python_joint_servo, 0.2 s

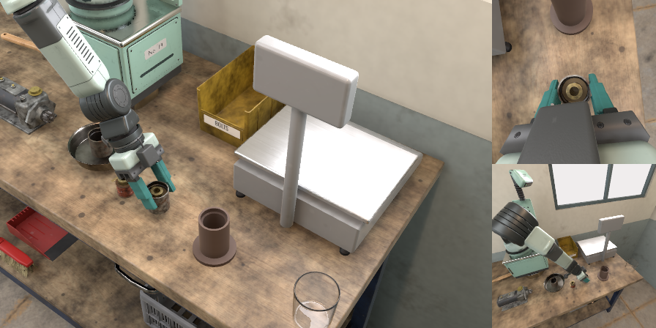R joints -19 60 32 119 11 -12 -71, 270 366 955, -1 50 -87, 100 3 0, 49. Camera 854 962 1835, -60 -40 -69, -57 82 3
arm.servo_j([-0.333, 1.055, 0.561, 2.077, 0.200, -0.206, -1.237])
arm.gripper.move(0.049)

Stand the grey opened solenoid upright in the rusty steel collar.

arm.servo_j([-0.434, 0.933, 0.526, 2.053, 0.313, -0.142, -1.157])
arm.gripper.move(0.036)
